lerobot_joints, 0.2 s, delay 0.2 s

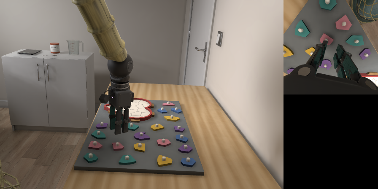R joints 153 40 -8 122 -58 -36 26, 559 -460 889, 0 1 -100, 3 100 1, 30. Torso joints 615. Base. Camera 163 -1203 1310, 52 79 -33, 84 -54 4
{"j1.pos": 153.5, "j2.pos": 40.0, "j3.pos": -8.4, "j4.pos": 122.4, "j5.pos": -58.5, "j6.pos": -35.7, "j7.pos": 26.3, "grip.pos": 27, "t1.pos": 614.7, "forward.pos": 0.0, "left.pos": 0.0, "turn_left.pos": 0.0}

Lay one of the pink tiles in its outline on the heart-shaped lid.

{"j1.pos": 152.2, "j2.pos": 41.0, "j3.pos": -10.3, "j4.pos": 121.3, "j5.pos": -60.0, "j6.pos": -34.2, "j7.pos": 25.4, "grip.pos": 27, "t1.pos": 614.4, "forward.pos": 0.2, "left.pos": 0.0, "turn_left.pos": 0.0}
